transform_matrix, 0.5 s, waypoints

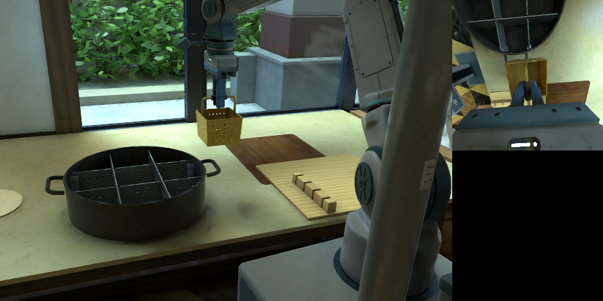R 595 77 242, 0 0 -100, 100 -7 0, 13. Camera -374 491 535, 84 -38 -37, -40 -91 2
matrix: 0.072 0.997 0.000 0.595 0.997 -0.072 0.001 0.077 0.001 0.000 -1.000 0.242; gripper: 0.013

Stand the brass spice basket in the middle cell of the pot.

matrix: 0.081 0.997 0.000 0.575 0.997 -0.081 0.000 0.270 0.000 0.000 -1.000 0.231; gripper: 0.000
